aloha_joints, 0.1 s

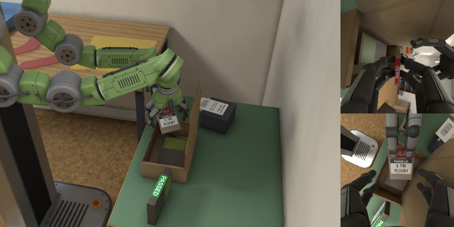R joints -17 6 60 45 70 -140 48, 532 5 181, -6 25 -97, 88 47 7, 92, tips 18 -54 147, 18 54 147, -18 55 147, -18 -54 147. L joints 14 -31 61 59 97 -92 114, 514 71 150, 44 -83 -35, 6 -35 93, 3, tips 18 10 145, 18 -9 146, -18 -9 146, -18 10 146. Torso joints 765. Base. Camera 734 -949 978, -15 77 -63, 98 20 1
[0.248, -0.545, 1.069, 1.025, 1.691, -1.603, 1.997, 0.02, 0.018, 0.010, 0.145, 0.018, -0.009, 0.146, -0.018, -0.009, 0.146, -0.018, 0.010, 0.146, -0.291, 0.110, 1.047, 0.780, 1.220, -2.450, 0.837, 0.73, 0.018, -0.054, 0.147, 0.018, 0.054, 0.147, -0.018, 0.055, 0.147, -0.018, -0.054, 0.147, 0.765, 0.000, 0.000, 0.000]

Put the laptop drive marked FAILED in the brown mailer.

[0.243, -0.555, 1.042, 1.003, 1.755, -1.564, 2.006, 0.00, 0.018, -0.013, 0.132, 0.018, 0.026, 0.123, -0.018, 0.026, 0.123, -0.018, -0.026, 0.123, -0.306, 0.176, 1.011, 0.701, 1.237, -2.453, 0.850, 0.73, 0.018, -0.054, 0.147, 0.018, 0.055, 0.147, -0.018, 0.055, 0.147, -0.018, -0.055, 0.147, 0.766, 0.000, 0.000, 0.000]
